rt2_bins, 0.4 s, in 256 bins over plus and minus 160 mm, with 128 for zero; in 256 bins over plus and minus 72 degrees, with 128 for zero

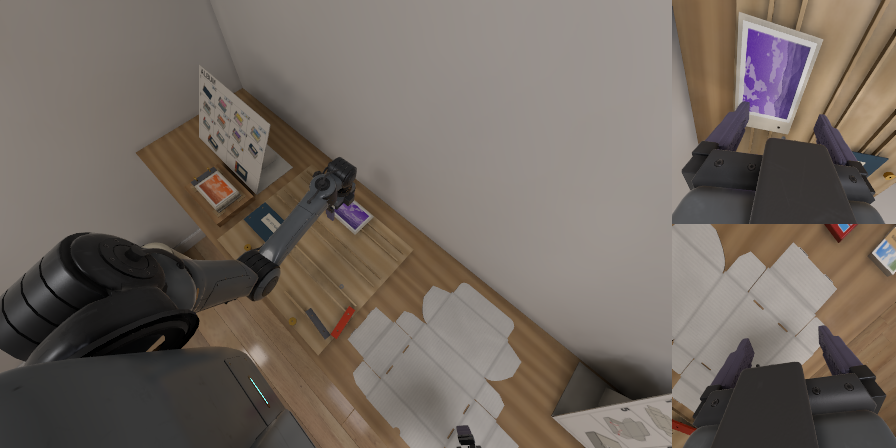R 251 -356 131, 27 -20 -94, -56 -83 2, 94. L 502 343 67, -1 0 -100, -99 -11 1, 94. Base. Head 47 66. Camera 201 43 867, 28 30 -91, 73 -68 0

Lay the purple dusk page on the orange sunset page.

0 128 128 128 128 128 128 0 148 114 125 128 128 122 0 128 128 128 128 128
